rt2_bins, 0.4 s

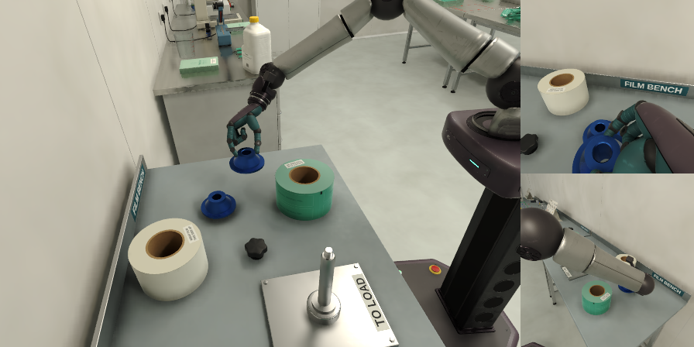R 681 -91 153, -10 64 -76, 99 16 0, 28, tips 14 17 124, 16 75 125, 6 45 63, -10 43 56, -22 41 51. Base. Camera 637 676 637, 1 -80 -59, -100 4 -6

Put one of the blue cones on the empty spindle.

0 107 194 163 127 128 169 223 128 128 128 128 128 128 128 128 128 128 128 128 128 128 128 128 128 128
